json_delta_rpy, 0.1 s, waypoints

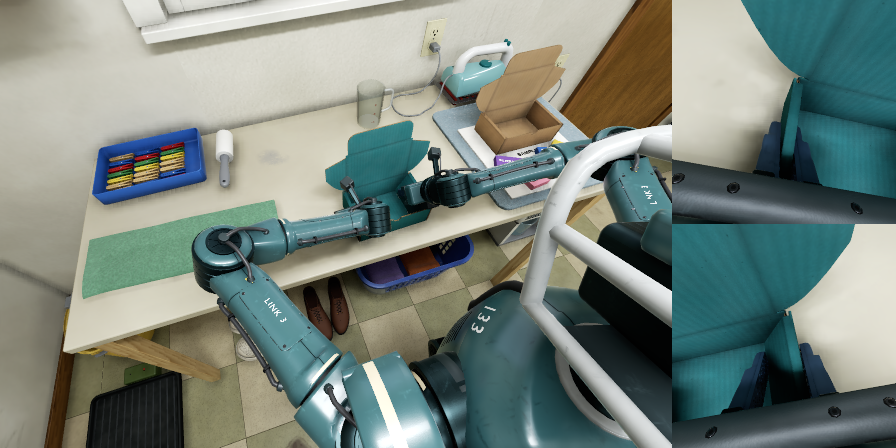R 527 -88 39, 66 3 -75, 3 -100 -1, 36. L 517 90 28, 65 1 -76, 2 -100 0, 9. Base. Camera 74 258 705, 52 -15 -84, -31 -95 -2

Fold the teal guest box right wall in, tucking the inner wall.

{"right": {"position": {"x": 1.8, "y": -0.4, "z": -2.3}, "rotation": {"roll": -0.4, "pitch": -0.4, "yaw": -0.1}, "grip": 0.32}, "left": {"position": {"x": -2.4, "y": 0.8, "z": -10.4}, "rotation": {"roll": 0.0, "pitch": 0.2, "yaw": -0.3}, "grip": 0.00}, "base": {"forward": -0.1, "left": 0.0, "turn_left": 0.0}}
